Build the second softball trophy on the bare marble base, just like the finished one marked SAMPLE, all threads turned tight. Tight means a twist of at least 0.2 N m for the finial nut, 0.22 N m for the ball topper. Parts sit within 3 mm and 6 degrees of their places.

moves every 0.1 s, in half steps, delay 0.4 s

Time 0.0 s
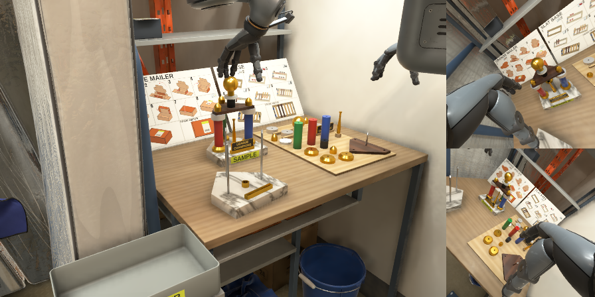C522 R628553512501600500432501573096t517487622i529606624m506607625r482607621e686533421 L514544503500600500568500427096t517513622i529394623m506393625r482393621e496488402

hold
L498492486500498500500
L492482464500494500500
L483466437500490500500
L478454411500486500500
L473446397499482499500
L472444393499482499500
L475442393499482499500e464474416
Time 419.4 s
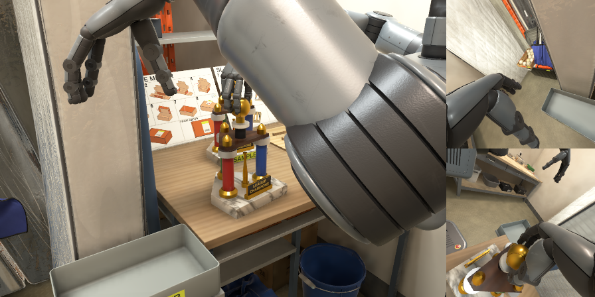C522 R510559475498600500459499409060t517508623i527585625m506585624r487540566e607517507 L466524370500600500600500501096t517513622i529394623m506393625r482393621e523520300

R499500499503430497500
R500500500501456499500e464496473
R501498501501482499500
hold
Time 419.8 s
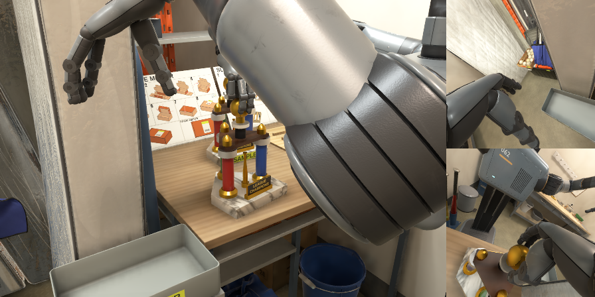C522 R509559475498600499526499403060t517508623i527585625m506585624r487540566e587521500 L466524370500600500600500501096t517513622i529394623m506393625r482393621e523520300

hold
Rt500501500
Rt500506500i500495500m500495500
hold
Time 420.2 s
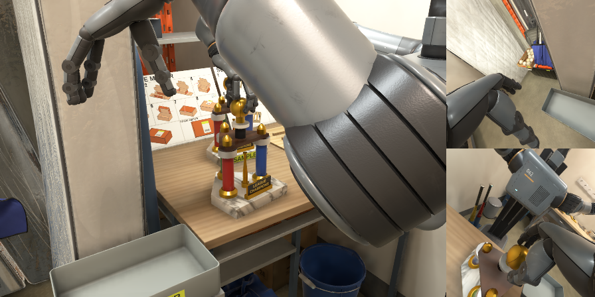C522 R509559474499600498558499418060t517508623i527585625m506585624r487540566e579521494 L466524370500600500600500501096t517513622i529394623m506393625r482393621e523520300

Rt500505500i500495500m500495500
Rt500504500i500495500m500495500
Rt500499500i500495500m500501500
Rt500501500i500499500m500499500
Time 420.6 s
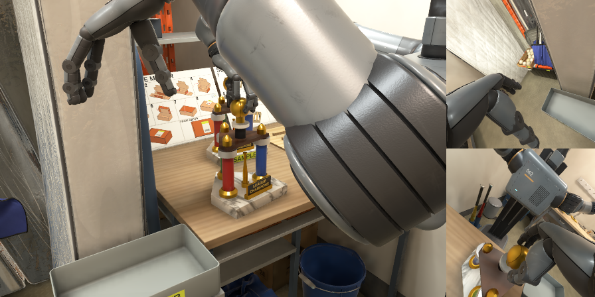C522 R509559474499600499557500418058t517510623i527584625m506584624r487540566e579521494 L466524370500600500600500501096t517513622i529394623m506393625r482393621e523520300

Rt500505500i500499500m500498500r500500499
Rt500509499i500497499m500496499r500500497
R500500500500514500500
R500500500501536499500i500495499m500495499r500500497
R500500500501564501500i500495500r500500497
R501500499501588501500e576488544
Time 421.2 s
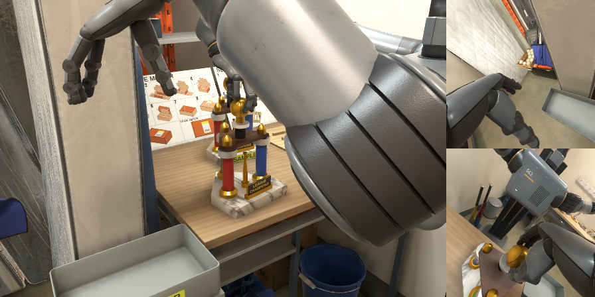C522 R510559474499600499557500418050t517513624i527579625m506580625r487540566e579521494 L466524370500600500600500501096t517513622i529394623m506393625r482393621e523520300

R501500501499602501500r500500497
R501500501499606501500
R500502500499606501500t501508500r500500497e598468527
R499502501500606503500
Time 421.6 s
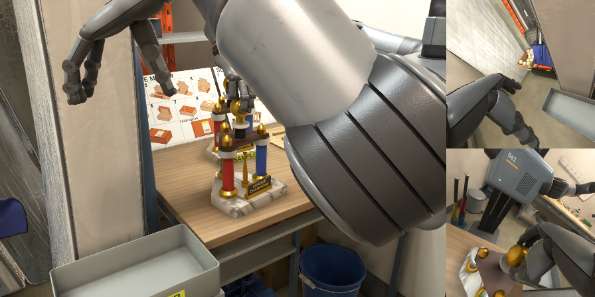C522 R509559474499600501526501403048t517515623i526579624m506580624r487540562e584521498 L466524370500600500600500501096t517513622i529394623m506393625r482393621e523520300

R499500501501602501500
R499502501500598503500r500501499e566436486
R500502503500592503500e549424474
R500502503499586501500
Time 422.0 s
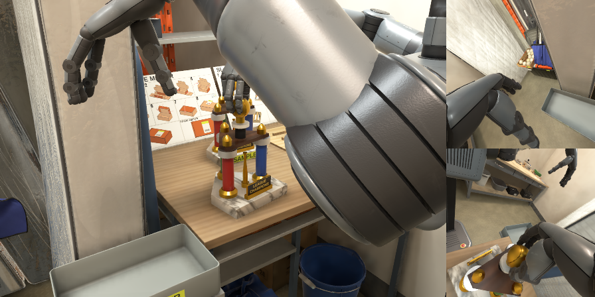C522 R509559474499600501450500413048t517515623i526579625m506580624r487540559e604516506 L466524370500600500600500501096t517513622i529394623m506393625r482393621e523520300

R500502503499582501500r500501499
R500502503501584501500
R499502501501590501500e481460474
R499502501500596500500
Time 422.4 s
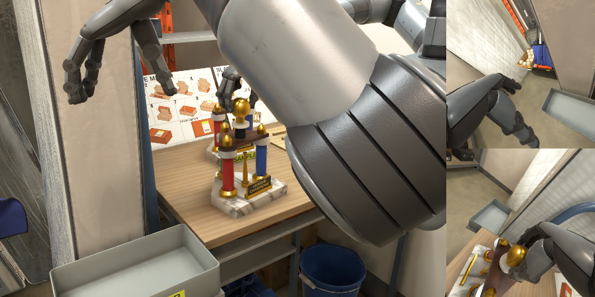C522 R509559474499600501406500467048t517515624i526579625m506580625r487541558e618502504 L466524370500600500600500501096t517513622i529394623m506393625r482393621e523520300

R499502501500600500500e443464465
R500502503501604501500
R500502503501608501500e419466447
R500502503501608501500
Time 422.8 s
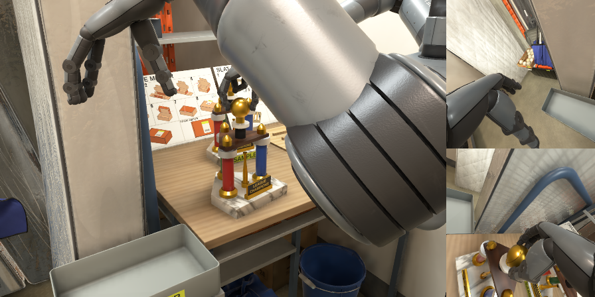C522 R509559474499600501405499531048t517515624i526579625m506579624r487542557e618493498 L466524370500600500600500501096t517513622i529394623m506393625r482393621e523520300

R500502503501606501500e416486441
R500502503500594500500
R501500501500576500500e444492448
R501500501500552500500
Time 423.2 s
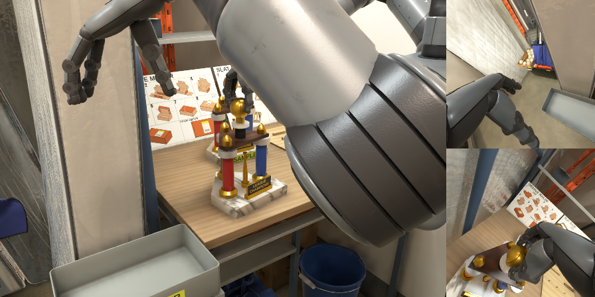C522 R509559474499600501454499589048t517514624i526579625m506579624r487542557e603485489 L466524370500600500600500501096t517513622i529394623m506393625r482393621e523520300

hold
R501500501501506499500
hold
hold
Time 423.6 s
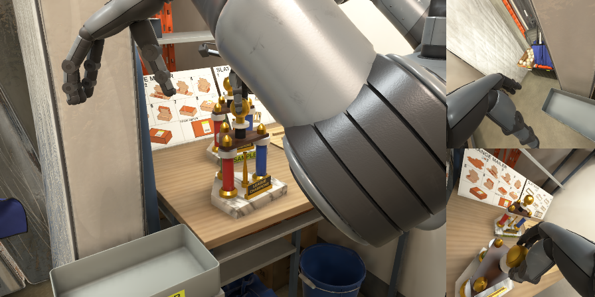C522 R509559474499600500512500599048t517514624i526578625m506579624r487542557e588483478 L466524370500600500600500501096t517513622i529394623m506393625r482393621e523520300

R501502501500496500500t500505500i500498500m500498500
R501502501500494500500t500501500i500499500m500499500
R503500500500488500500t500499500i500501500m500501500
R501500501500478500500t500499500i500502500m500502500
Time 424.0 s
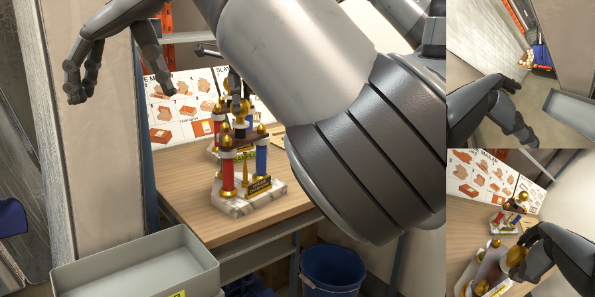C522 R509559474500600500523500597048t517514624i526578625m506579624r487542557e586483475 L466524370500600500600500501096t517513622i529394623m506393625r482393621e523520300

R500500500500464500500t500498500i500503500m500503500
R500500500500448500500t500498500i500503500m500503500e540494523
R503500500500426500500t499496500i500504500m500504500r500499503
R503500500500408500500r500499505
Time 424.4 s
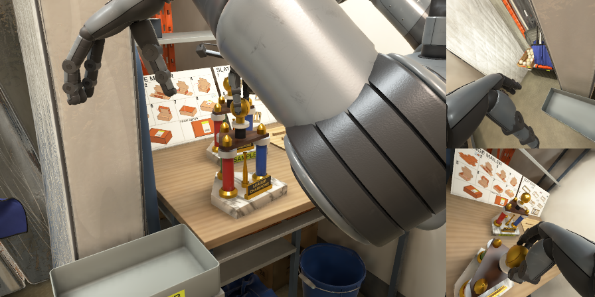C522 R509559474500600500516500599051t517512624i527579625m506580625r487542557e587483476 L466524370500600500600500501096t517513622i529394623m506393625r482393621e523520300

R503500500499398501500t500498500r500499505e583514557
R501500501499396501500i500501500m500501500r500499506
R501500499500396500500r500499505
R501500499500400500500e568536541
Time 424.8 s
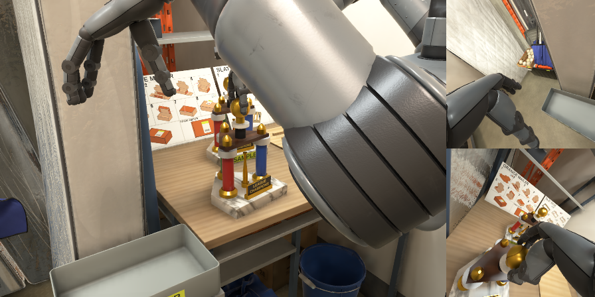C522 R509559474500600501479499598056t517510624i527583625m506583625r487542557e595483482 L466524370500600500600500501096t517513622i529394623m506393625r482393621e523520300

R499500501497404500500r500500502
R499498501497410500500
R499498501499416501500
R499498501499418501500e501564537
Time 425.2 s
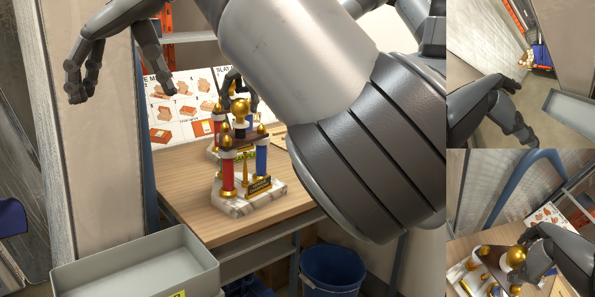C522 R509559474500600502412499548060t517508624i527585625m506585625r487540565e612488494 L466524370500600500600500501096t517513622i529394623m506393625r482393621e523520300

R499498501500416500500e484596547
R501500504500410500500
R501502504499404499500
R500500500500400497500
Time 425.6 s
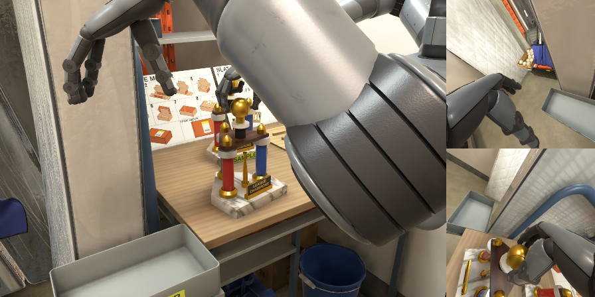C522 R509559474499600501400499491060t517508624i527585625m506585625r487540566e620495500 L466524370500600500600500501096t517513622i529394623m506393625r482393621e523520300

R499500499501398499500
R499500499501396499500
R500500500500396497500e401526469
R500500500500396497500e403506456
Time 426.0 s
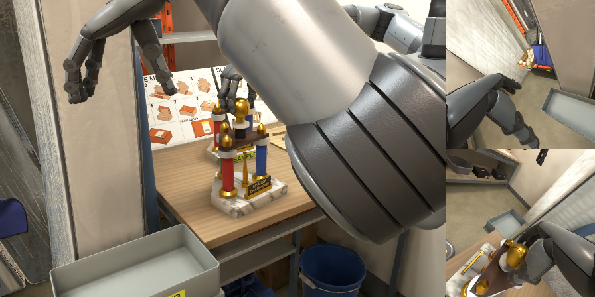C522 R509559475498600501427499432060t517508624i527585625m506585625r487540566e613513507 L466524370500600500600500501096t517513622i529394623m506393625r482393621e523520300

R500500500501398499500e410496450
R500500500503416497500
R500500500503438497500
R500500500503466497500
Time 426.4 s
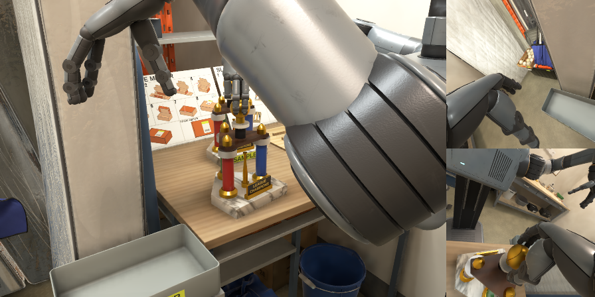C522 R509559475498600499504499400060t517508624i527585625m506585625r487540566e595522504 L466524370500600500600500501096t517513622i529394623m506393625r482393621e523520300

hold
hold
hold
Rt500502500i500498500m500497500
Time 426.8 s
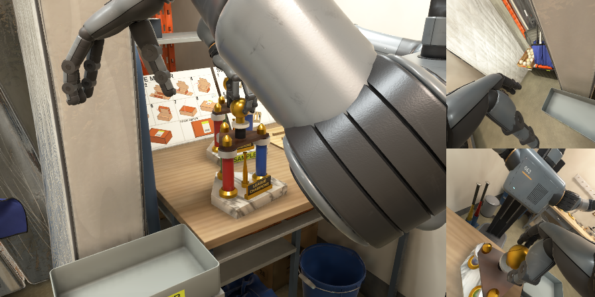C522 R509559474499600499557500418060t517508624i527585625m506585625r487540566e580522495 L466524370500600500600500501096t517513622i529394623m506393625r482393621e523520300

Rt500504500i500496500m500495500
Ri500495500m500495500
Rt500503500i500495500m500495500
Rt500503500i500495500m500499500
Rt500503500i500499500m500501500
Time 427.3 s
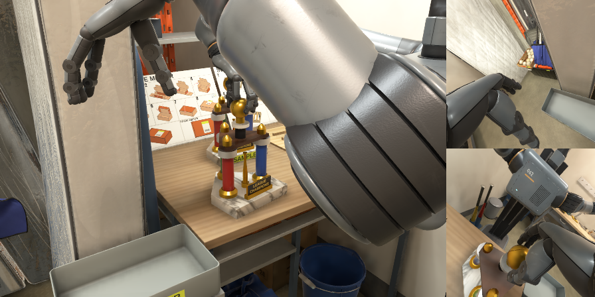C522 R509559474499600499558500418060t517508624i527585625m506585625r487540566e578522494 L466524370500600500600500501096t517513622i529394623m506393625r482393621e523520300

Rt500504500i500501500m500501500
Rt500502500i500498500m500498500
Rt500505499i500495499m500495499r500500498
Rt500506499i499493499m500494499r500500497
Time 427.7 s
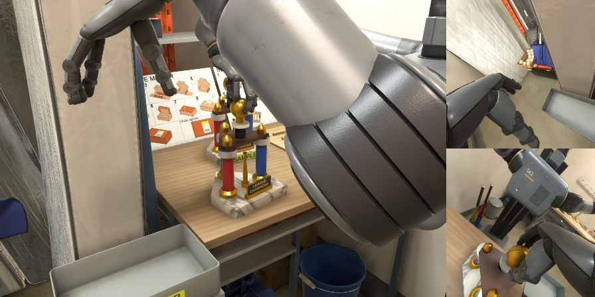C522 R510559474500600500558500418051t517513624i526579625m506580625r487540566e578522494 L466524370500600500600500501096t517513622i529394623m506393625r482393621e523520300

R501500501500504500500t500507499
R501500501500524500500r500500497e519490512
R500498500500548500500r500500497
R501498501500574503500
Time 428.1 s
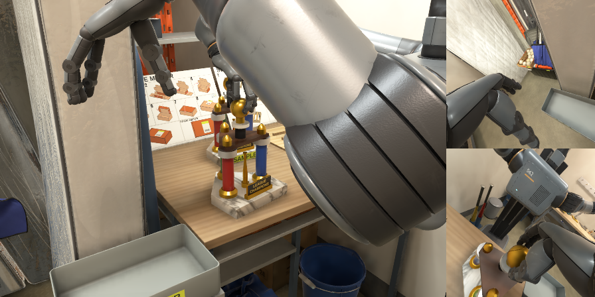C522 R509559474500600500558500418049t517514624i526579625m506580625r487540565e578522494 L466524370500600500600500501096t517513622i529394623m506393625r482393621e523520300

R501500501500596503500r500500497e586492549
R501500501499604501500
R500500503499608501500e599474534
R499500501499608501500t501507500r500501498
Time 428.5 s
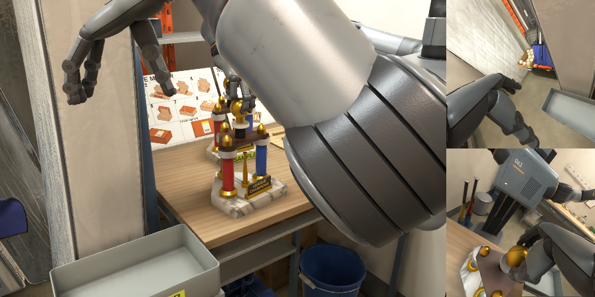C522 R510559474500600500536500407048t517514624i526579624m506579625r487540562e582521497 L466524370500600500600500501096t517513622i529394623m506393625r482393621e523520300

R500500503499606501500e592450508
R500500503500600503500
R500500503500596503500r500501499e560432483
R500500503499592501500
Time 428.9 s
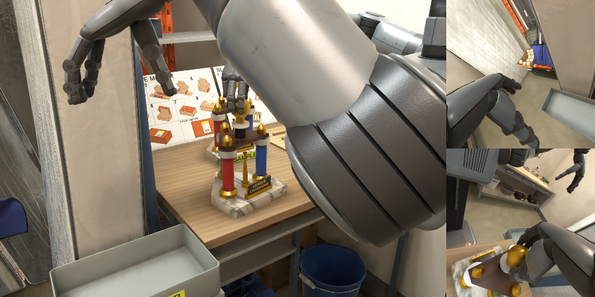C522 R510559474499600501470501405048t517514624i526579624m506579625r487540559e601518506 L466524370500600500600500501096t517513622i529394623m506393625r482393621e523520300

R500500503499588501500
R500500503500586503500
R501500501501588501500e493458474
R501500501501592501500
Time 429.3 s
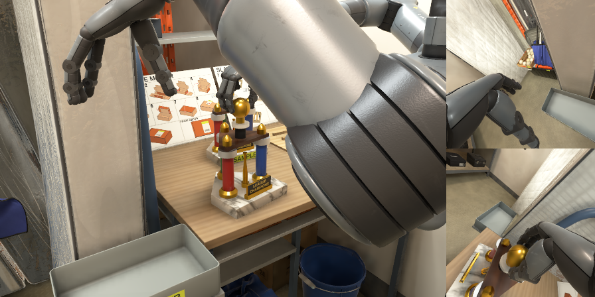C522 R509559474499600501409500458048t517515624i526579624m506580625r487542557e617506505 L466524370500600500600500501096t517513622i529394623m506393625r482393621e523520300

R499500501501598501500
R500500503501604501500e435462462
R500500503500606503500
R500500503501606501500e417468446
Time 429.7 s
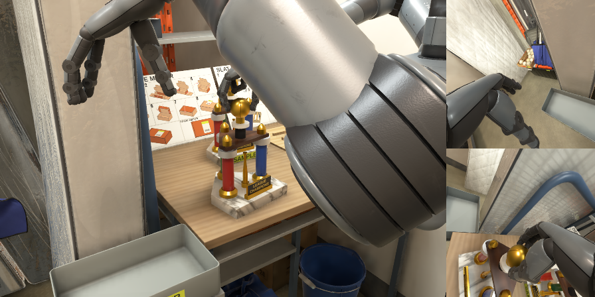C522 R509559474499600501401499514048t518515624i526579625m506579625r487542557e619495500 L466524370500600500600500501096t517513622i529394623m506393625r482393621e523520300

R500500503500606500500
R501500501500604500500e417486440
R501500501500586500500e434488441
R501500501503564500500
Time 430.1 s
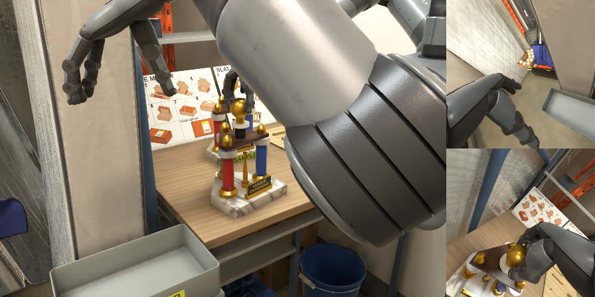C522 R509559474499600501437499578048t518514624i526578625m506579625r487542557e606488492 L466524370500600500600500501096t517513622i529394623m506393625r482393621e523520300

R503500500503536500500
R501500501500512500500
hold
R501500499500500500500
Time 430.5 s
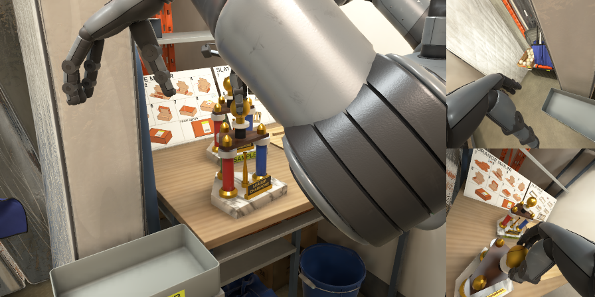C522 R509559474499600500512500599048t517513624i526578624m506578624r487542557e589484480 L466524370500600500600500501096t517513622i529394623m506393625r482393621e523520300

L501500499
R501500501t501507499i500497500m500498500r500501499 L500500500
R501500501500498500500t500502500i500499500m500499500
R500500500500496500500t500499500i500501500m500501500r500499500
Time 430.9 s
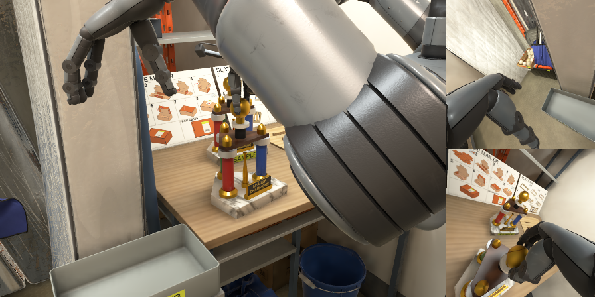C522 R509559474499600500522500598048t517513624i526578624m506578624r487542557e586484477 L466524370500600500600500501096t517513622i529394623m506393625r482393621e523520300

R500500500500488500500t500499500i500501500m500501500r500499501
R501500499500478500500t500498500i500502500m500502500
R501498499500466500500t500498500i500502500m500503500
R501498501500452500500t500496500i500505500m500505500r500500501e536492521
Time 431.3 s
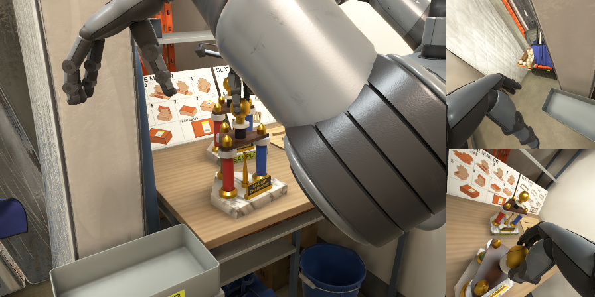C522 R509559474499600500521500598049t517513624i526578625m506578625r486543556e586484477 L466524370500600500600500501096t517513622i529394623m506393625r482393621e523520300

R501500501500428500500t500497500r500499505
R500500500500408500500m500503500r500498506
R503500500500400500500r500499506e583516554
R503500500500398500500i500501500r500500505
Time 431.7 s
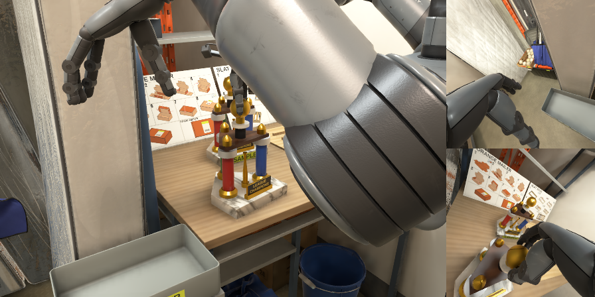C522 R509559474500600500501500600054t517510624i527581625m506581625r487542557e589484479 L466524370500600500600500501096t517513622i529394623m506393625r482393621e523520300

R503500500500398500500e580532549
R501500501499398501500t500501500 L500500500
R501500501497404500500
R500500503499410499500e534528523
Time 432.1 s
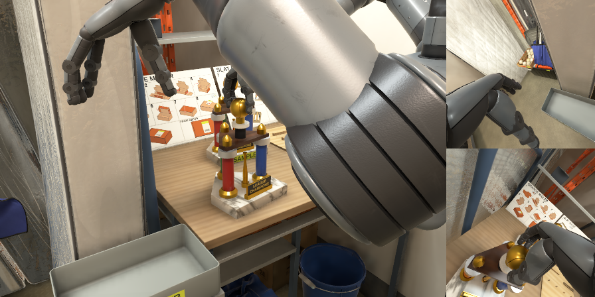C522 R509559474500600501438499579060t517508624i527584625m506585625r487540564e603485489 L466524370500600500600500501096t517513622i529394623m506393625r482393621e523520300

R497500503500414500500
R499498501499418501500
R500500500500418500500
R500500503500412500500
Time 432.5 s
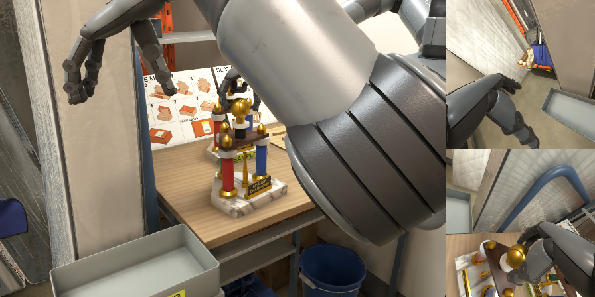C522 R509559474500600501401499517060t517508624i527585625m506585625r487541566e618493498 L466524370500600500600500501096t517513622i529394623m506393625r482393621e523520300

R500500503499408499500
R501500501499402499500
R500500500501398499500e419552501
R500502500501396499500
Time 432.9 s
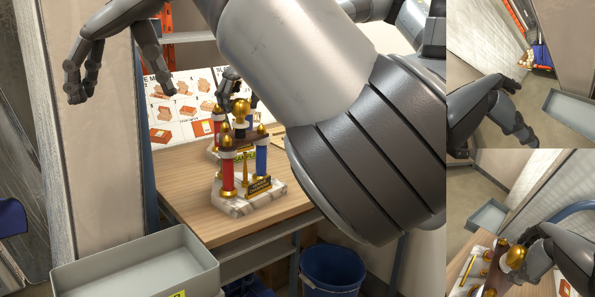C522 R509559474499600501410499456060t517509624i527585625m506585625r487541566e619501503 L466524370500600500600500501096t517513622i529394623m506393625r482393621e523520300

R499500499501396499500e402530473
R500502500501396499500
R500500500503398497500e407510452
R500502500503414497500
